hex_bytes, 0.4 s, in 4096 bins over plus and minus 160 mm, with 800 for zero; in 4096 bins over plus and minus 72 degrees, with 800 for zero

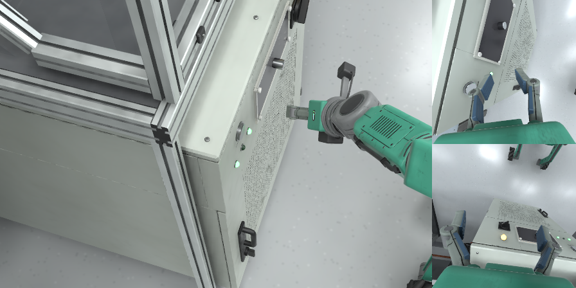R 273 936 1011, 0 100 0, -31 0 -95, 116. L 86 1068 674, -38 74 56, 92 36 14, 44. Camera 1865, -7 87 50, 100 8 0

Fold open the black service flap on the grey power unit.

8008097FF800800800000A35982AED9BE83B4B39FE
